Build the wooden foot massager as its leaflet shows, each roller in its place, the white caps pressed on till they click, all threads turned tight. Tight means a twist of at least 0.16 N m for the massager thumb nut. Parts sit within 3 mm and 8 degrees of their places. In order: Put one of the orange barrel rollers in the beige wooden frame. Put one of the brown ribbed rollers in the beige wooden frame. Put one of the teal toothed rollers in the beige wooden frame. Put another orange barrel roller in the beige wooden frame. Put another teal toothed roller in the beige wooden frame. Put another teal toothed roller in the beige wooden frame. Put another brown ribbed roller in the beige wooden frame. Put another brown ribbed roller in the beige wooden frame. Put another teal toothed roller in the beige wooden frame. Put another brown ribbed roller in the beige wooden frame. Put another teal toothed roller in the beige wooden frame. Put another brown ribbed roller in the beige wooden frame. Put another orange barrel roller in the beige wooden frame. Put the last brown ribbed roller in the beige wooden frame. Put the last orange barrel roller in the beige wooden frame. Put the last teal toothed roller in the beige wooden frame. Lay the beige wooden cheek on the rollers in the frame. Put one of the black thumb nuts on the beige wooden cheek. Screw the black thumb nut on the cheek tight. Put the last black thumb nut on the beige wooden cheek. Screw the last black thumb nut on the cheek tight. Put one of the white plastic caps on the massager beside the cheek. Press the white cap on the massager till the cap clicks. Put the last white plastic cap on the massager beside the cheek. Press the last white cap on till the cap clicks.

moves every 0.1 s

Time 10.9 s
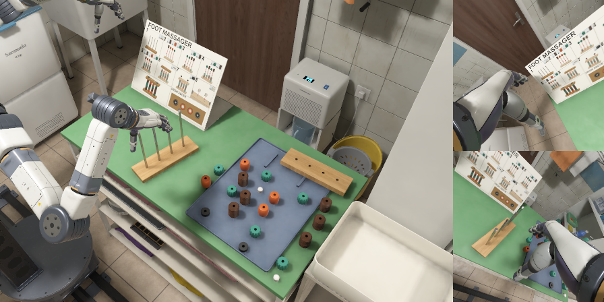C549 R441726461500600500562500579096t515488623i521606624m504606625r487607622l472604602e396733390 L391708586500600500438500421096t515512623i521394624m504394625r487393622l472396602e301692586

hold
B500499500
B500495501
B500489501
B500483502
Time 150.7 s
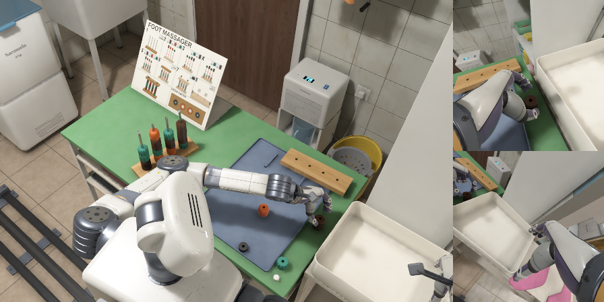C549 R623726348500600500546500589096t515488623i521606624m504606625r487607622l472604602e591733270 L577777426538587468436500423050t515486624i523421626m507421625r490460566l478461559e461745440

hold
L500507500t500495500i500505500m500505500
L499514500
L499517500t500495500i500505500
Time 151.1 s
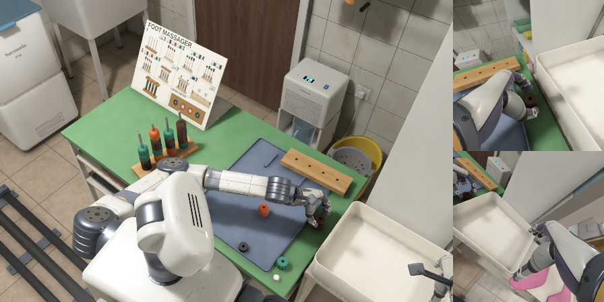C549 R623726348500600500546500589096t515488623i521606624m504606625r487607622l472604602e591733270 L576781425538587468436500423042t515482624i523425626m507425625r490460566l478461559e461747440

L500512500t500496500i500505500m500504500
L500507500t500496500i500505500m500504500
Lt500496500i500505500m500504500
Lt500496500i500506500m500504500
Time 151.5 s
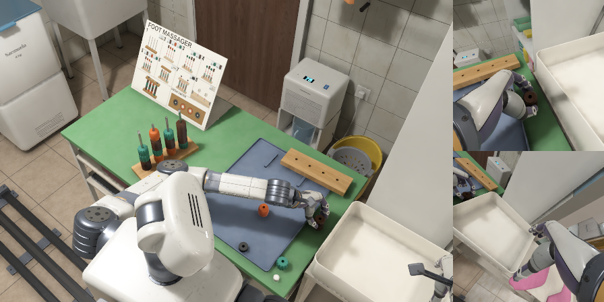C549 R623726348500600500546500589096t515488623i521606624m504606625r487607622l472604602e591733270 L576783426538587468436500423033t515478624i523431626m507429625r490460566l478461559e460748439

Lt500496500i500506500m500504500
Lt500501500i500501500m500502500
Lt500494499i500502499
Lt501488497i499504498m499503498r500500497l501499498
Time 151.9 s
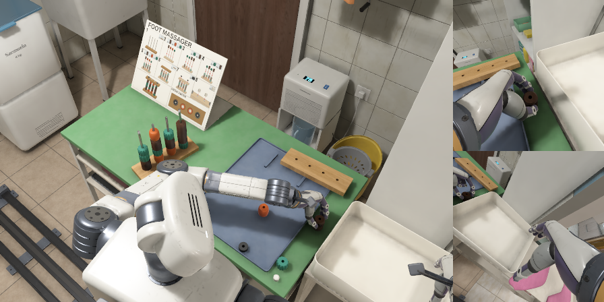C549 R623726348500600500546500589096t515488623i521606624m504606625r487607622l472604602e591733270 L576783426538587468436500423031t515478624i524433626m507431625r490460566l478461559e460748439

L500498500t501484496i499507498m499505498
L500489500r500500497l501499497
L499478500i499508498m500507498r500500497
L489468504t501487497l500500498e493484512
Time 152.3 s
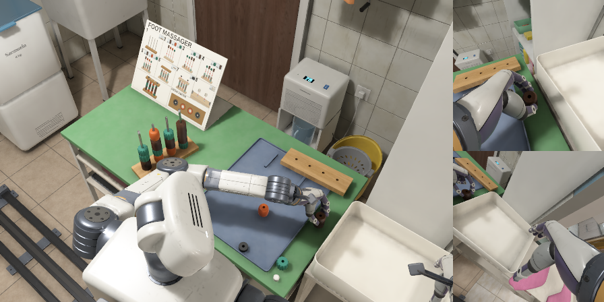C549 R623726348500600500546500589096t515488623i521606624m504606625r487607622l472604602e591733270 L576778425538587468436500423028t515475624i524433625m506431625r490460562l479460556e460747440

L477464509r500500497l500500498e481482518
L462467516r500500497l500500498e466484522
L452473519
L447478521r500499497l500499498
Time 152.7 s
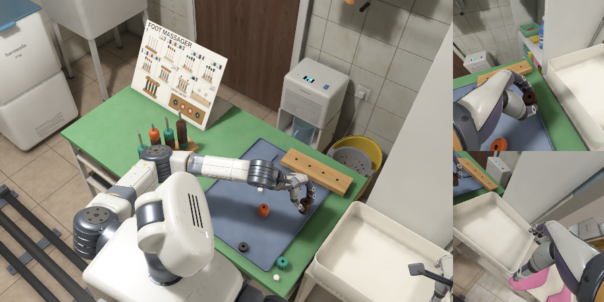C549 R623726348500600500546500589096t515488623i521606624m504606625r487607622l472604602e591733270 L561765431539587469436501423028t515475624i523433625m506431625r490460559l479460554e449741447

L446479521
L446480521
L446479521r499499499l500499498e444486510
L446479521e444484507
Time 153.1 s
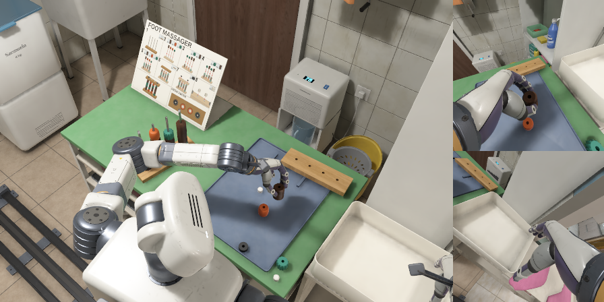C549 R623726348500600500546500589096t515488623i521606624m504606625r487607622l472604602e591733270 L540757439539587469436501423028t515475624i523433625m506431625r490459557l478459552e428738452

L446479521e443483503
L446480521r500498499
L446479521
L446479521
